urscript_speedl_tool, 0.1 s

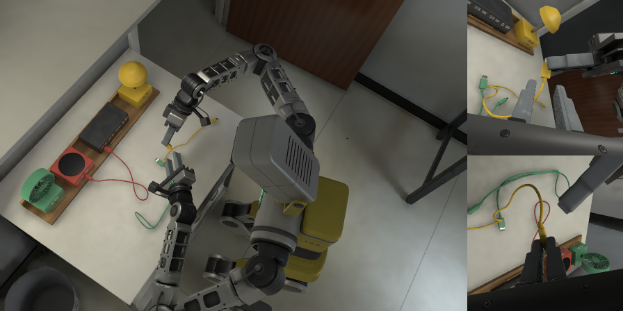R -58 1314 629, -37 78 -51, -23 -61 -76, 7. L -35 1315 566, -20 32 93, 62 -69 37, 26. Base. Camera 1516, 11 91 41, 99 -12 0

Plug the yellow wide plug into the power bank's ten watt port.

speedl(in_tool([0.000, 0.000, 0.000, 0.00, 0.00, 0.00]), a=5) # right
rq_move(254) # right
speedl(in_tool([0.001, 0.005, 0.007, 0.00, 0.00, 0.00]), a=5) # left
rq_move(195) # left
set_base([0.000, 0.000, 0.00])
